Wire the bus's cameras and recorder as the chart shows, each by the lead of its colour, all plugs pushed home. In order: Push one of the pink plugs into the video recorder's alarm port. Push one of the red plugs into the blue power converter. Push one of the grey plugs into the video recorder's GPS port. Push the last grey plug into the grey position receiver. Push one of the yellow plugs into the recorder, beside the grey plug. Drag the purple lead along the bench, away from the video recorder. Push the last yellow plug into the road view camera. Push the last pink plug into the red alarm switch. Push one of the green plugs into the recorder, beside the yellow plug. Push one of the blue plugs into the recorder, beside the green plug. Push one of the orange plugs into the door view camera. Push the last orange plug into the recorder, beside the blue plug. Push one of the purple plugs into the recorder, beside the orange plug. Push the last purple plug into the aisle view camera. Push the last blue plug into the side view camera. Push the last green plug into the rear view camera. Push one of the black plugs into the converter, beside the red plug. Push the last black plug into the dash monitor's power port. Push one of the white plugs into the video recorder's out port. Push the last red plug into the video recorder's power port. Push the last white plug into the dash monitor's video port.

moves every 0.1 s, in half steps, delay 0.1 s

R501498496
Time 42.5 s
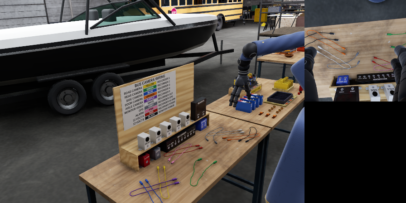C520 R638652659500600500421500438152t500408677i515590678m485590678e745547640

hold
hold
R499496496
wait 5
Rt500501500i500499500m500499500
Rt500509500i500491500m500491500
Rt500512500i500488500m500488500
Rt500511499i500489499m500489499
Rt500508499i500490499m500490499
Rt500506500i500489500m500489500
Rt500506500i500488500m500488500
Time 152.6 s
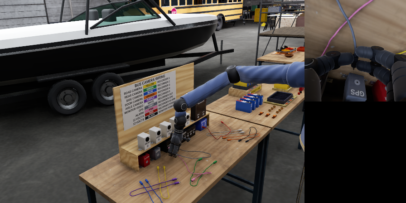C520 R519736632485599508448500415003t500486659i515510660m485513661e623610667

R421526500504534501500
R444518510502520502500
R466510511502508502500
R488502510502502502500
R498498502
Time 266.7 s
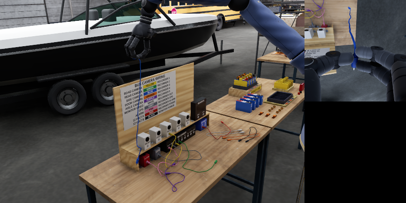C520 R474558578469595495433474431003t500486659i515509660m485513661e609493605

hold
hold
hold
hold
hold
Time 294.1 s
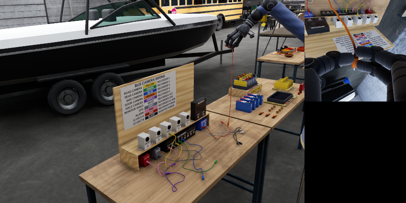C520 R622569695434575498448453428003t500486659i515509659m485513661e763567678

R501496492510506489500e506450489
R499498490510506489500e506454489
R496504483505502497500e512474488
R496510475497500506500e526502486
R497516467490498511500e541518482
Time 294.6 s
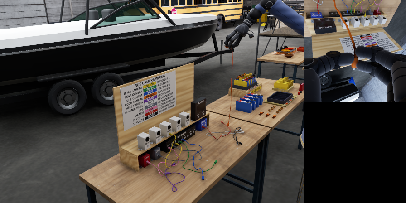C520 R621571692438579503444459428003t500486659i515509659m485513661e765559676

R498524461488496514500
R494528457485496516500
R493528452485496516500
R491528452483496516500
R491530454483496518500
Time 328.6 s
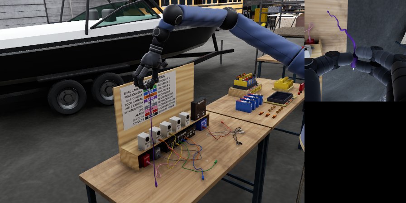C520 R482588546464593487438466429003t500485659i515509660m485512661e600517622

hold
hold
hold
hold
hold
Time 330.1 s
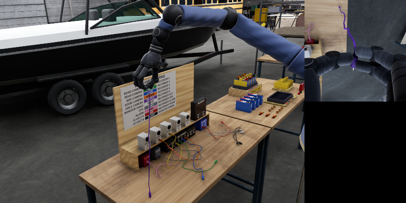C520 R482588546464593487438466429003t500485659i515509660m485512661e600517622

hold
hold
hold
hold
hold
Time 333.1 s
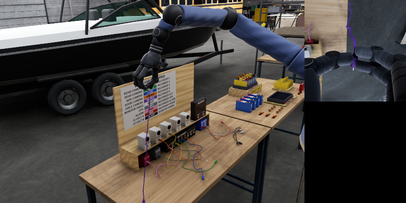C520 R482588546464593487438466429003t500485659i515509660m485512661e600517622

hold
hold
hold
hold
hold
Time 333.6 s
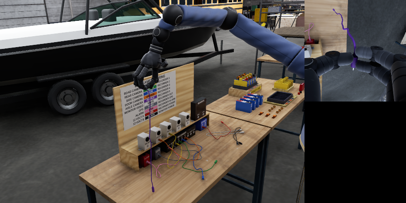C520 R482588546464593487438466429003t500485659i515509660m485512661e600517622

hold
hold
hold
hold
hold
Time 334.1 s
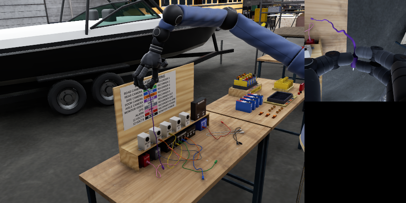C520 R482588546464593487438466429003t500485659i515509660m485512661e600517622

hold
hold
hold
hold
hold
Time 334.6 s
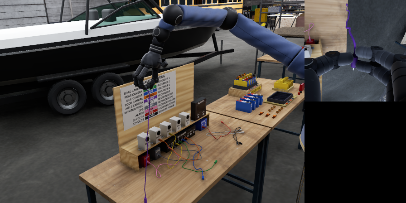C520 R482588546464593487438466429003t500485659i515509660m485512661e600517622

hold
hold
hold
hold
hold
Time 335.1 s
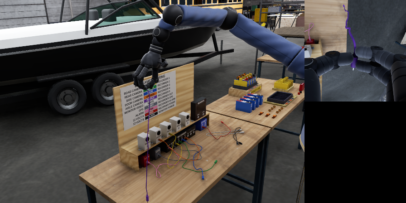C520 R482588546464593487438466429003t500485659i515509660m485512661e600517622

hold
hold
hold
hold
hold
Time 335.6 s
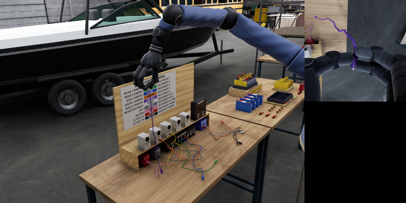C520 R482588546464593487438466429003t500485659i515509660m485512661e600517622

hold
R508498499e502498502
R514498502e509490505
R519496507e517486511
R525498510e520488515
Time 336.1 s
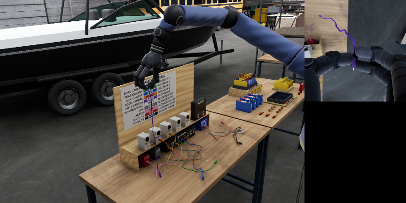C520 R484589547464593487438466429003t500485659i515509660m485512661e602515623

R530500515e521496523
R536500517e520502529
R537500522
R537502520
R537502520
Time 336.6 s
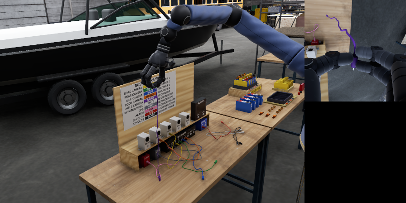C520 R492589553464592487438466429003t500485659i515509660m485512661e609514631

R538500518
R538500518
R537504520
R544518531e530516543
R550540542e536526554
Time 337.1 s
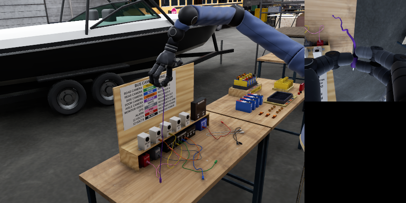C520 R503593560464592487438466429003t500485659i515509660m485512661e616516640

R556564557e542542569
R558582569e545556577
R556592575e549562578
R552592574e550564572
R548592572e549564566
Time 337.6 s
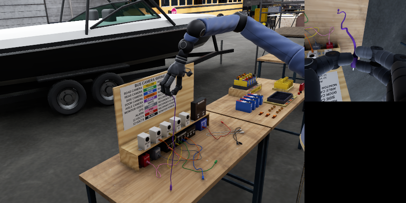C520 R516613577464592487438466430003t500485659i515509660m485512661e629528659

R542588569e545568561
R537580564e542574557
R535574562
R537576564
R538580568
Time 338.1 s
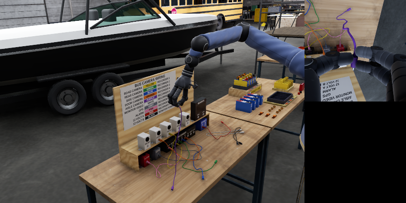C520 R526635595464592487438466429003t500485659i515509660m485512661e641545673

R540584573e558558545
R540582573e561554541
R542582573e565554540
R539584575e563556536
R541584577e562554532
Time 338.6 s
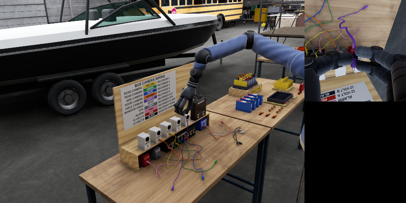C520 R536657615465593487438466429003t500485659i515509660m485512661e656558683

R539582577
R539580575
R539582575
R539582577e558542519
R541582579
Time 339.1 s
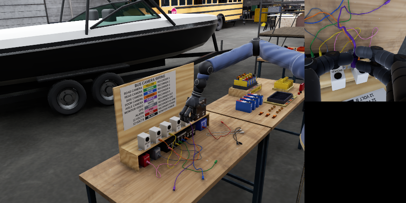C520 R546680636465593487438466429003t500485659i515509660m485512661e672571690

R541580577
R539582579
R537580578
R539582581e539528508
R537580576
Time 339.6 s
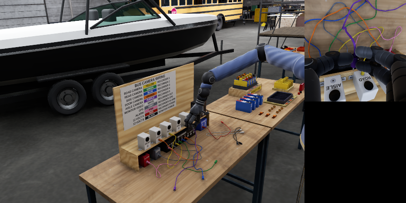C520 R555702657465593486438466429003t500485659i515509660m485512661e684580692

R537580578
R535582578
R533580580
R530580581e502526500
R528578581e492522499
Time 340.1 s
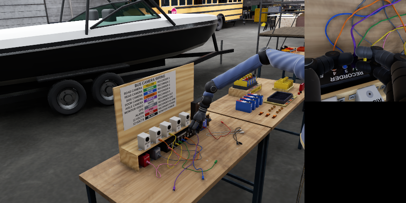C520 R564724679465593486438466429003t500485659i515509660m485512661e688587693

R520574580502502502500e484524498
R513566573
R506552557
R496532540
R493512521
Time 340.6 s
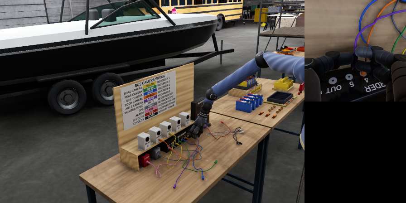C520 R566740696464592487438466430003t500485659i515509660m485512661e684592692

R497502506
hold
hold
hold
hold
hold
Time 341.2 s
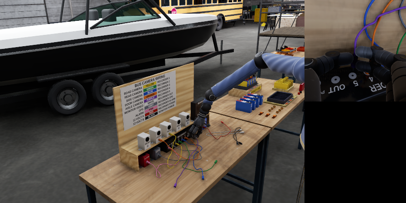C520 R566741697464592487437466430003t500485659i515509660m485512661e683592692

R498498500
hold
hold
hold
hold
R496492501
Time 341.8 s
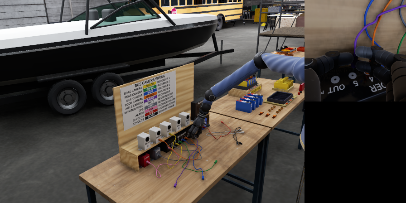C520 R565741698464592487437466430003t500485659i515509660m485512661e682593692

R491490507
R486490510
R489494508
R491498507
R493502507
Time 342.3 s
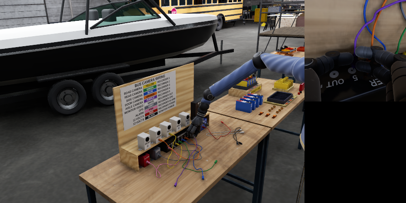C520 R562741700464593487437466430003t500485659i515509660m485512661e680593692

R493500507
R493496507
R495494503
hold
hold
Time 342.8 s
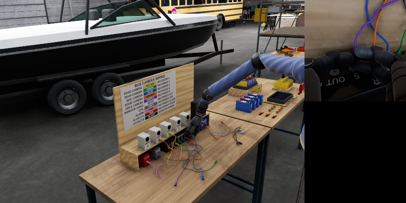C520 R561741702464593487437466430003t500485659i515509660m485512661e678593691

hold
R496494501
R491494505
R489494508
R486494510
R484494512
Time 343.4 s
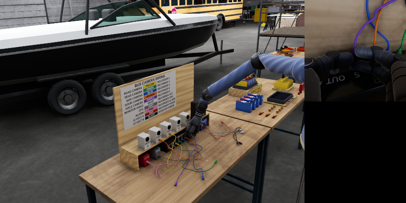C520 R560741703465593487437466430003t500485659i515509660m485512661e676594691

R484494512
R484494512
R484494514
hold
R484494514
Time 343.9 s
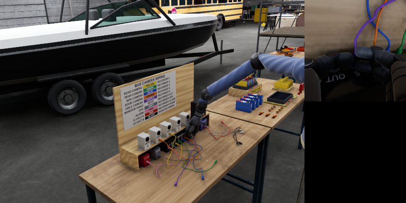C520 R560741703465593487438466430003t500485659i515509660m485512661e675594691

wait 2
R489494508t500514491i500491495m500488493
R493494503t500505496i500500498m500496496
R496494501t500496499i500509500m500506499
R498492500t500492500i500512501m500509499
R498492498t500491501i500513502m500510500
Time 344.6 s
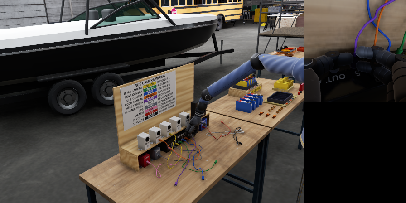C520 R559741703464593487438466430007t500483658i515513659m485513659e676594691

R499488494t500495500i500506501m500511501
R507476481500498500500m500510502
R519464466500496500500m500509502
R527456441500488498500m500502501
R525450417503480496500m500498500
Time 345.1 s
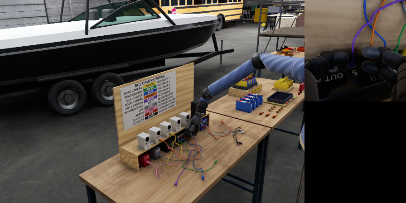C520 R562737699465593487439466428025t500477658i515522660m485525660e682591692

R513450399503472496500m500496500
R502456391503468496500e488480498
R493464388505462495500
R485466385505458495500
R483472386505456495500
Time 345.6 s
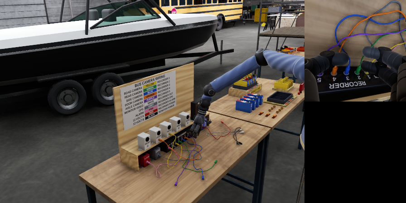C520 R563726673472594482460471413023t500477658i515522660m485522660e680586692

R479474386505454497500e439500489
R472476387507452497500
R470482388507452497500
R466484386507450497500e403486475
R464490387508450499500e398482469
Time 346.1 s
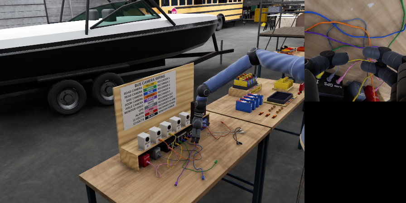C520 R557722644483596478499477403023t500477658i515522660m485521660e661584688

R460492387508448499500
R460496389508448499500
R458500391508448501500
R457500393508450503500e395492446
R453504392508450503500e390492437
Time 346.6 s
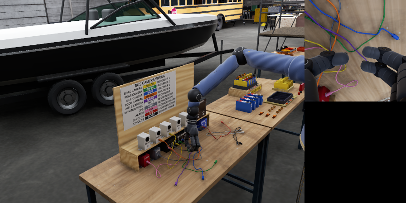C520 R546721616493598480543485411023t500477658i515522660m485521660e633581676

R451506396508450503500e391492431
R447512395507450505500e394500426
R445514397505452505500e398500422
R446520399505456505500
R446522403505458507500
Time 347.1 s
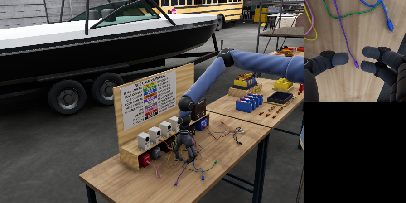C520 R533725589498599483578491438023t500477658i515522660m485521660e606579656

R449526411505462507500
R453526424503470507500
R464524446501480504500e451516446
R480520469500488502500
R492508487
